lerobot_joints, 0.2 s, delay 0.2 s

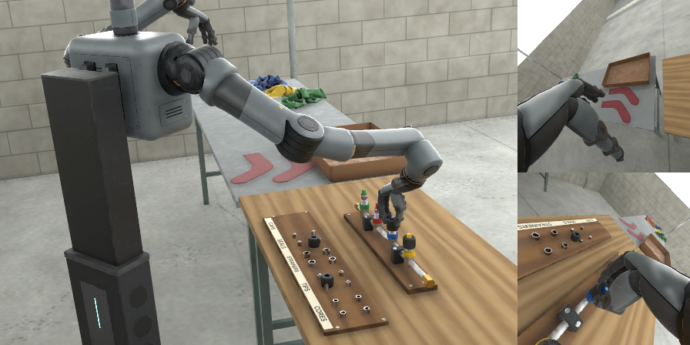R joints 5 58 -2 65 96 -79 -92, 430 -540 104, -1 -1 -100, 39 92 -2, 22, tips 17 27 124, 25 66 124, 6 66 125, -13 42 57. L joints 48 66 -19 123 63 -98 51, 562 229 531, 0 0 -100, -100 0 0, 96, tips 17 13 122, 29 -106 123, 6 -107 125, -18 -107 121. Torso joints 875. Base. Camera -1036 -1279 841, 73 59 -34, 61 -79 -7
{"right_j1.pos": 4.8, "right_j2.pos": 57.8, "right_j3.pos": -2.5, "right_j4.pos": 65.3, "right_j5.pos": 96.2, "right_j6.pos": -78.8, "right_j7.pos": -92.2, "right_grip.pos": 23, "right_thumb_x.pos": 16.9, "right_thumb_y.pos": 26.8, "right_thumb_z.pos": 123.5, "right_index_x.pos": 25.2, "right_index_y.pos": 65.5, "right_index_z.pos": 124.4, "right_middle_x.pos": 5.6, "right_middle_y.pos": 65.8, "right_middle_z.pos": 125.0, "right_ring_x.pos": -13.5, "right_ring_y.pos": 42.1, "right_ring_z.pos": 56.9, "left_j1.pos": 48.2, "left_j2.pos": 66.4, "left_j3.pos": -19.4, "left_j4.pos": 123.2, "left_j5.pos": 63.3, "left_j6.pos": -97.6, "left_j7.pos": 51.3, "left_grip.pos": 100, "left_thumb_x.pos": 17.0, "left_thumb_y.pos": 12.7, "left_thumb_z.pos": 122.0, "left_index_x.pos": 29.1, "left_index_y.pos": -106.0, "left_index_z.pos": 123.5, "left_middle_x.pos": 5.6, "left_middle_y.pos": -106.9, "left_middle_z.pos": 124.6, "left_ring_x.pos": -18.0, "left_ring_y.pos": -107.0, "left_ring_z.pos": 121.0, "t1.pos": 875.1, "forward.pos": 0.0, "left.pos": 0.0, "turn_left.pos": 0.0}

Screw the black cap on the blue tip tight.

{"right_j1.pos": -16.9, "right_j2.pos": 56.8, "right_j3.pos": 4.2, "right_j4.pos": 90.3, "right_j5.pos": 79.6, "right_j6.pos": -46.1, "right_j7.pos": -38.0, "right_grip.pos": 8, "right_thumb_x.pos": 19.1, "right_thumb_y.pos": 47.5, "right_thumb_z.pos": 117.4, "right_index_x.pos": 24.3, "right_index_y.pos": 56.1, "right_index_z.pos": 121.6, "right_middle_x.pos": 5.6, "right_middle_y.pos": 54.3, "right_middle_z.pos": 119.8, "right_ring_x.pos": -13.2, "right_ring_y.pos": 41.3, "right_ring_z.pos": 57.3, "left_j1.pos": 48.0, "left_j2.pos": 66.5, "left_j3.pos": -19.3, "left_j4.pos": 123.4, "left_j5.pos": 63.2, "left_j6.pos": -97.5, "left_j7.pos": 51.3, "left_grip.pos": 100, "left_thumb_x.pos": 17.0, "left_thumb_y.pos": 12.7, "left_thumb_z.pos": 122.0, "left_index_x.pos": 29.1, "left_index_y.pos": -106.0, "left_index_z.pos": 123.5, "left_middle_x.pos": 5.6, "left_middle_y.pos": -106.9, "left_middle_z.pos": 124.6, "left_ring_x.pos": -18.0, "left_ring_y.pos": -107.0, "left_ring_z.pos": 121.0, "t1.pos": 875.6, "forward.pos": 0.0, "left.pos": 0.0, "turn_left.pos": 0.0}
